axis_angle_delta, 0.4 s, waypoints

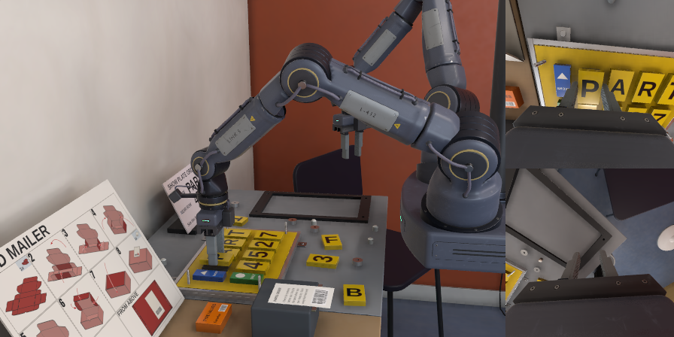R 321 -359 957, 0 0 -100, -71 -70 0, 37. L 591 163 846, 0 0 -100, 0 -100 0, 43. Base. Camera 202 1341 1413, 23 -93 -28, -97 -23 -4

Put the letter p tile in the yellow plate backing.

right position: 0.0 0.0 0.0; rotation: -0.52 -0.85 0.03 0.2
left position: 0.2 0.0 -1.2; rotation: 0.25 -0.55 0.79 0.5; gripper: 3.3
base: 0.0 0.0 0.0
